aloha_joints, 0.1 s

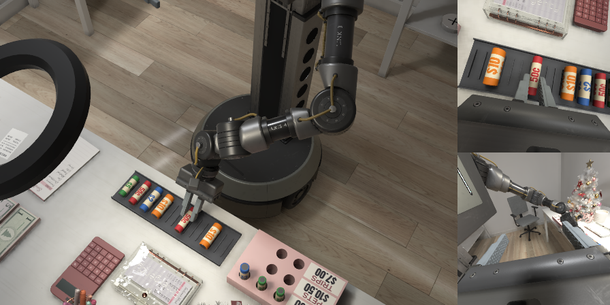R joints 26 49 -36 142 -39 8 -117, 315 -62 367, -3 99 -10, 100 4 5, 110. L joints 48 38 -75 85 -37 -52 -66, 617 298 32, 55 11 -83, 20 -98 0, 19. Torso joints 800. Camera 993 811 1209, -41 -40 -82, -70 71 0
[0.843, 0.661, -1.302, 1.476, -0.643, -0.902, -1.144, 0.17, 0.459, 0.852, -0.628, 2.485, -0.679, 0.141, -2.044, 1.00, 0.800]

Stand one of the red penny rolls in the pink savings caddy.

[0.836, 0.713, -1.222, 1.561, -0.730, -0.922, -1.027, 0.00, 0.459, 0.851, -0.629, 2.487, -0.680, 0.138, -2.043, 1.00, 0.800]
